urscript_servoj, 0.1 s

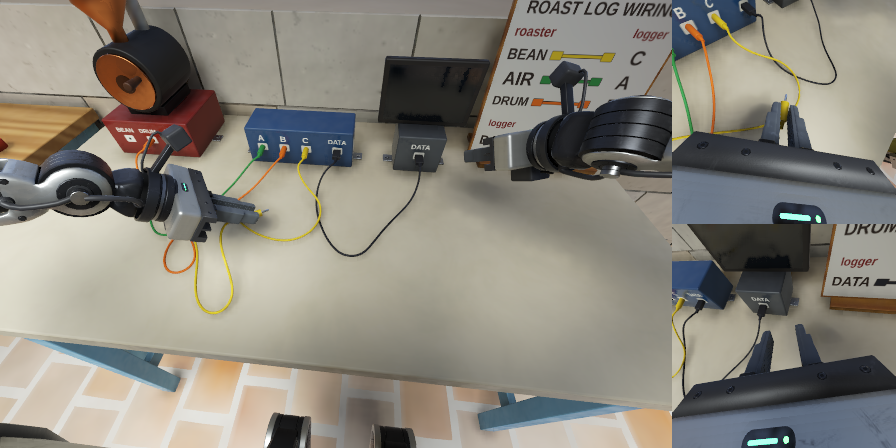R joints 110 59 -123 115 -133 36 63, 542 -207 123, 72 26 -64, 34 -94 0, 32. L joints 96 78 -117 126 -89 23 -16, 411 182 74, 43 -63 -64, -83 -56 -1, 11. Torso joints 395. Base. Head 5 50. Camera 117 7 414, 64 6 -77, 10 -100 0
servoj([1.9272, 1.0264, -2.1507, 2.0121, -2.3136, 0.6215, 1.0925]) # right
rq_move(181) # right
servoj([1.6782, 1.3633, -2.0410, 2.2024, -1.5589, 0.4023, -0.2761]) # left
rq_move(229) # left
set_torso([0.395])
set_base([0.000, 0.000, 0.0000])
set_head([0.0953, 0.8724])

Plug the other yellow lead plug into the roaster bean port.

servoj([1.9273, 1.0258, -2.1506, 2.0121, -2.3138, 0.6225, 1.0930]) # right
servoj([1.6649, 1.4461, -2.0039, 2.1169, -1.4116, 0.4305, -0.4236]) # left
rq_move(255) # left
set_base([0.000, 0.000, 0.0001])
